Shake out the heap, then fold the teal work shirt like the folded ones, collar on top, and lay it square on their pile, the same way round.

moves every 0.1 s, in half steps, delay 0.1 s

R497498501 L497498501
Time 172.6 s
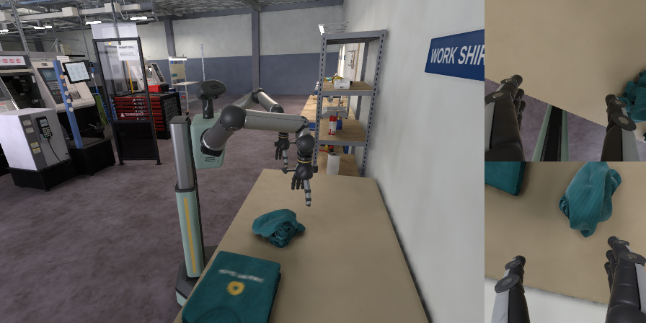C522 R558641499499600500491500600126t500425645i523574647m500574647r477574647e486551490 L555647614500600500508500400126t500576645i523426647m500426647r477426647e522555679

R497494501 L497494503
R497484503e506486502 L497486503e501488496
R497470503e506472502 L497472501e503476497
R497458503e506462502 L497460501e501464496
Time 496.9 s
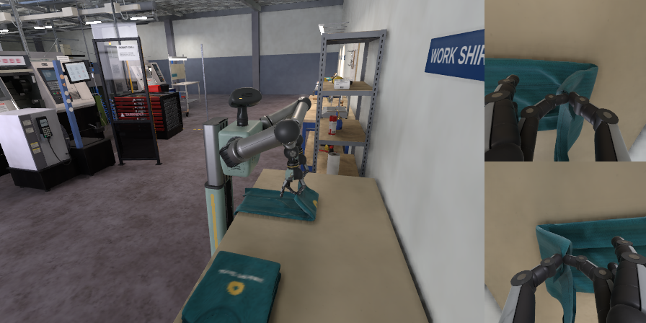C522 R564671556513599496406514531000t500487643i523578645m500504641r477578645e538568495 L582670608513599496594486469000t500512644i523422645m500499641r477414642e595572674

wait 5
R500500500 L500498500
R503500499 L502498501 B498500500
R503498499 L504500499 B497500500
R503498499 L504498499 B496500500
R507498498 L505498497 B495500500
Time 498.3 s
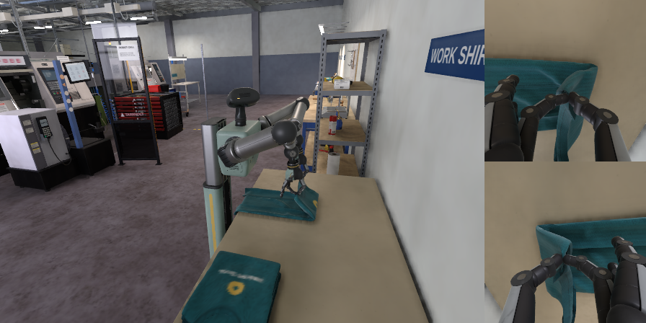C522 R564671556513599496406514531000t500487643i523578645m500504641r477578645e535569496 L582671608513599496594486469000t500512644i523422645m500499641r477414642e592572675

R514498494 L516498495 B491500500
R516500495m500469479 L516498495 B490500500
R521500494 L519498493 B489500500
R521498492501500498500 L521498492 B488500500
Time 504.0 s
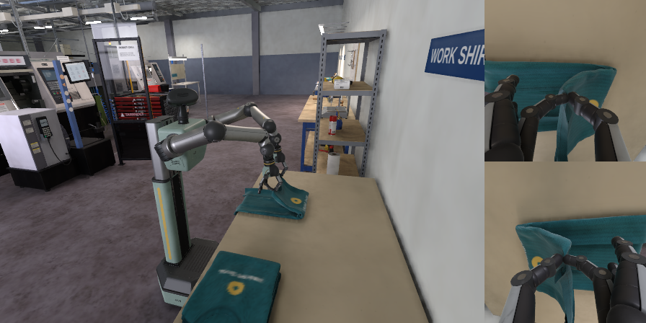C522 R531670568514599496405515529000t500488643i523578645m500504641r477578645e460576536 L549670620514599496595486471000t500512644i523422645m500499641r477414642e506579686

B456500501
B467500500
B480500500
hold
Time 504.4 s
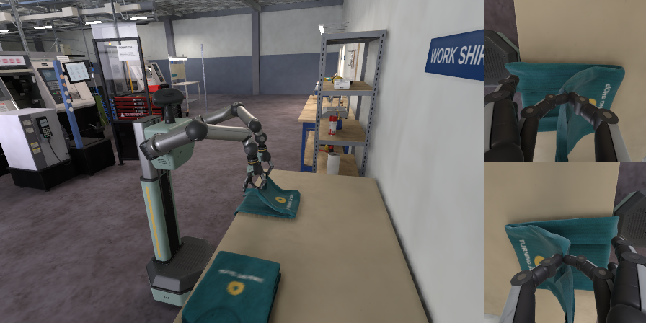C522 R512670574514599496405515529000t500487643i523578645m500504641r477578645e441576542 L529670626514599496595486471000t500512644i523422645m500499641r477414642e487579691

hold
hold
hold
hold
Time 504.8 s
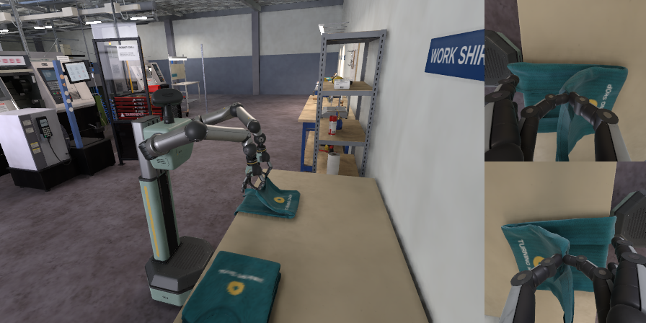C522 R512672574513599496405514529000t500487643i523578645m500504641r477578645e439576543 L529671626513599496595487471000t500512644i523422645m500499641r477414642e485579692

hold
hold
hold
hold
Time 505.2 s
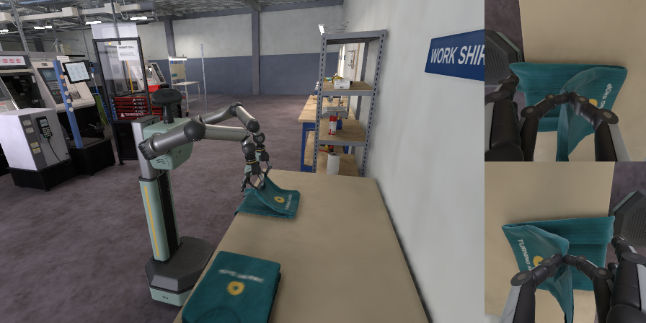C522 R511670575514599496405515529000t500487643i523578645m500504641r477578645e439576542 L528670627514599496595486471000t500512644i523422645m500499641r477414642e485579692

hold
hold
R489502503499498496500 L488502505497502495500
R482508505497496491500 L481508507497506491500
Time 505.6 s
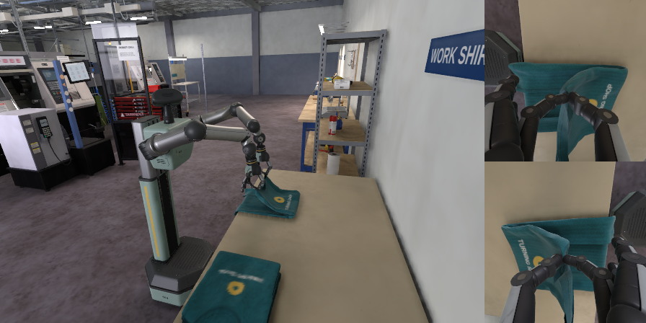C522 R511671575514599496405514529000t500487643i523578645m500504641r477578645e439576542 L528671626513599496595486471000t500512644i523422645m500499641r477414642e485579692

R473514506497492484500 L472514510494510486500
R466518508496490480500 L465516510491512481500
R464520507495488477500 L460520513490512480500
R465520510495488477500 L463520511490514480500
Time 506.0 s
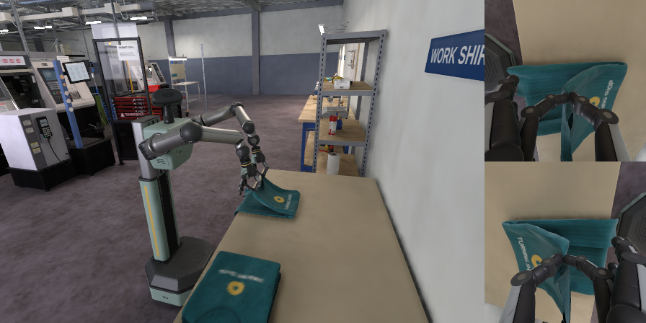C522 R505675576527596495406528522000t500488643i523578645m500504641r477578645e433577534 L522674628525596490589473465000t500512644i523422645m500499641r477414642e485580704

R466522508496490480500 L465522512490514480500
R468522507496490480500 L467522511490512480500
R470522507496488480500 L468522509490512480500
R470522507497488478500 L470522509491514481500
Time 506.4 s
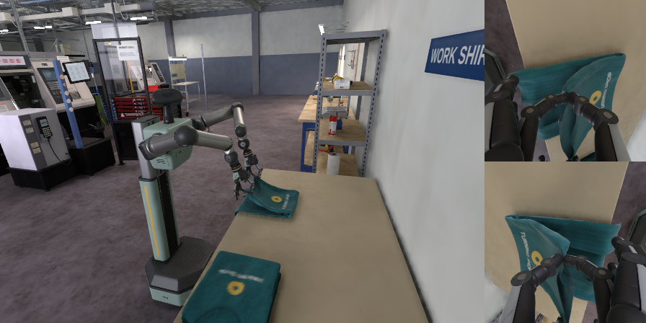C522 R500679577541591494410541515000t500488643i523578645m500504641r477578645e430578529 L516679630537591481582459459000t500512644i523422645m500499641r477414642e485582711

R470522507497490478500 L471522512490512480500
R472522508497492478500 L472522510487510481500
R474522509497492476500e493526483 L472524510485508481500e500530534
R475524507500492475500 L476524509486508479500e497534535
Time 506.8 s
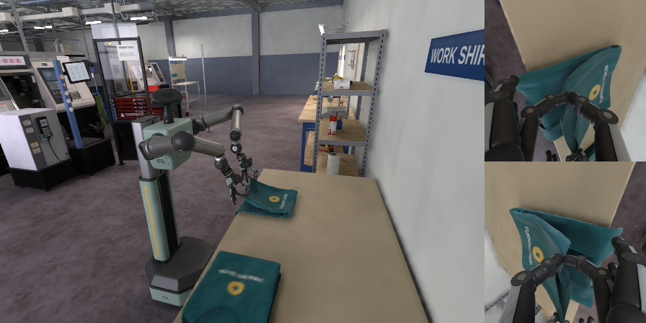C522 R494684579556583496417556507000t500488643i523578645m500504641r477578645e428583524 L510684632547583470571444456000t500512644i523422645m500499641r477414642e485587718

R475524507500494475500e482556465 L475522507485508481500e497550543
R475524507500494475500e472576455 L475522507485506481500e493572556
R477524507500492475500e459582449 L477522507485506481500t500472483e483582568
R479522506499492477500e449578450 L479520506485508483500e472582575
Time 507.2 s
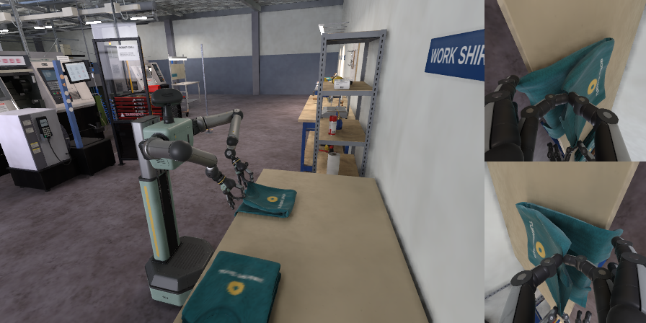C522 R489689581570571499429570503000t500488643i523578645m500503641r477578645e424594517 L505689633557571459559430460000t500512644i523422645m500498641r477414642e484598727

R481516507500494481500e453564462 L482516505486506483500e472574562
R486512504501496484500e466548476 L488510505490504486500e474560542
R490510505500496485500e484538491 L491512503491504489500e481554526
R492510504500494485500e501534503 L491510501489504488500e487550515
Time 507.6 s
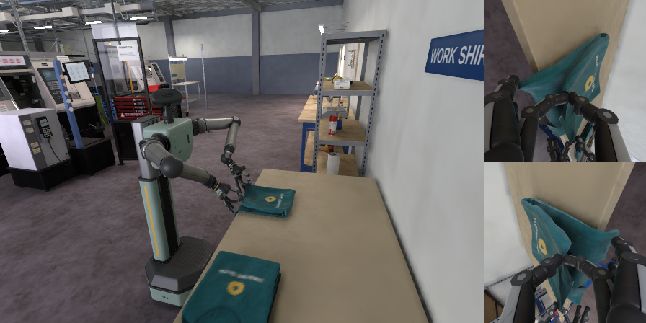C522 R485693582580560502440580500000t500488643i523578645m500503641r477578645e415608509 L501693634563561452549420464000t500512644i523422645m500499641r477414642e479614740

R492510504501494484500e515542511 L491512503490504486500e487554508
R491512501500496481500e520556517 L490512505490504486500e484560505
R489514501500496481500e515568519 L490512505488506484500e485562501
R491512503500496481500e503568516 L491512503490506484500e485554500
